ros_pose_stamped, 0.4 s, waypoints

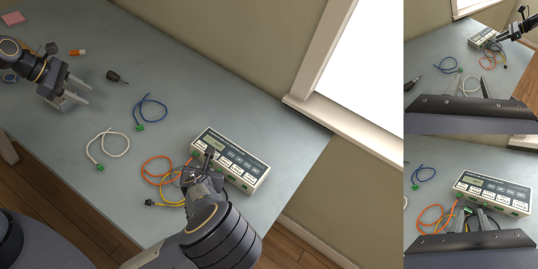R 549 -175 92, 66 27 -70, 39 -92 1, 30. L 485 206 217, 44 -63 -64, -82 -57 0, 46. Camera 53 -392 969, 55 27 -79, 55 -83 9
right_pose: {position: {x: 0.5490, y: -0.1753, z: 0.0919}, orientation: {x: -0.904, y: -0.187, z: -0.378, w: 0.073}}
right_gripper: {position: 0.0304}
left_pose: {position: {x: 0.4850, y: 0.2062, z: 0.2173}, orientation: {x: 0.804, y: -0.418, z: 0.377, w: 0.195}}
left_gripper: {position: 0.0459}

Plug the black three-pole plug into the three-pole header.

right_pose: {position: {x: 0.5151, y: -0.1544, z: 0.0913}, orientation: {x: -0.837, y: -0.389, z: -0.350, w: 0.159}}
left_pose: {position: {x: 0.4850, y: 0.2059, z: 0.2173}, orientation: {x: 0.804, y: -0.418, z: 0.377, w: 0.195}}
